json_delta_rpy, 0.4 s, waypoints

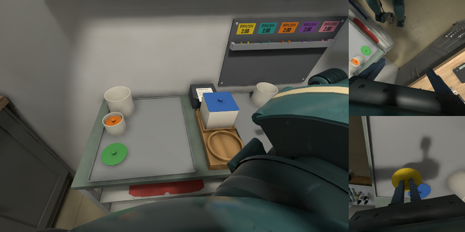R 93 -647 938, -4 -24 -97, 98 -18 1, 14. L 331 278 1273, 0 0 -100, 0 100 0, 110. Base. Head -40 45. Camera 91 -53 1372, 54 -46 -71, -65 -76 0

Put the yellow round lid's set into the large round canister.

{"right": {"position": {"x": 19.4, "y": 22.9, "z": 90.0}, "rotation": {"roll": 0.1, "pitch": 0.1, "yaw": -1.0}, "grip": 0.00}, "left": {"position": {"x": 0.9, "y": 0.4, "z": 0.0}}, "base": {"forward": -0.3, "left": -0.4, "turn_left": 0.0}}
